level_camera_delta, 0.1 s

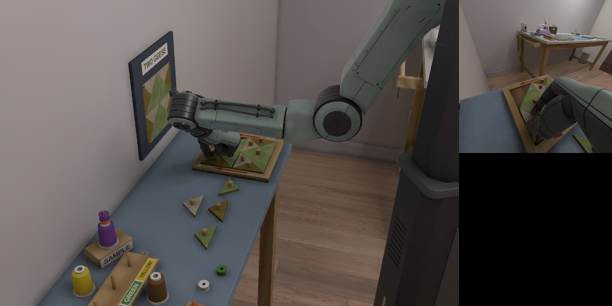R -48 717 1197, -22 89 41, 92 4 39, 3, tips 20 39 149, 22 70 151, 8 53 83, -13 50 74. Base. Camera 1603, 0 52 86, 100 1 0

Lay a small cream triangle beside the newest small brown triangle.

R500500500500500500506t500495500i499506500m500500501r500500501 B500500500
